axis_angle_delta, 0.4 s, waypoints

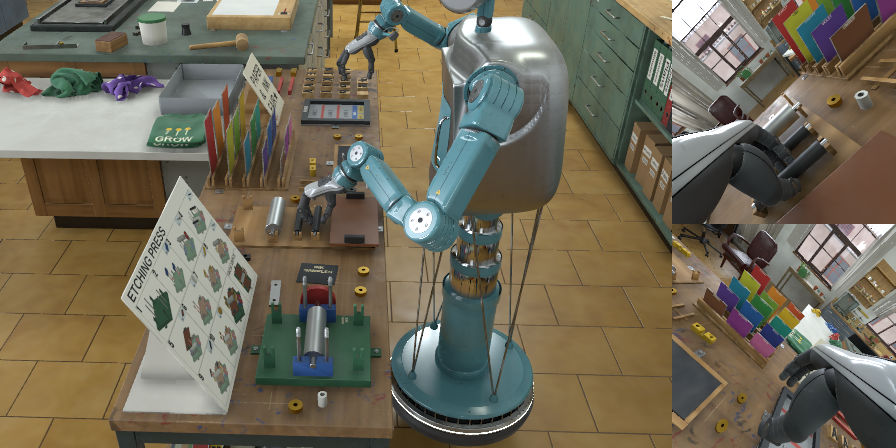R 352 -417 209, 0 0 -100, 100 0 0, 60, tips 15 10 124, 21 84 125, 4 85 125. L 449 135 23, 9 0 -100, -100 1 -9, 15, tips 15 -31 124, 24 -61 125, 6 -61 125. Base. Camera 353 1636 949, 3 -85 -53, -100 -3 0

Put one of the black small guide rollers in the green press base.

right position: 0.0 0.0 0.0; thumb: 0.0 0.0 0.0; index: 0.0 0.0 0.0; middle: 0.0 0.0 0.0
left position: 0.0 0.0 1.6; gripper: 0.0; thumb: 0.2 -1.8 -0.6; index: -0.2 1.0 -0.3; middle: 0.0 0.8 -0.3
base: 0.0 0.0 0.0
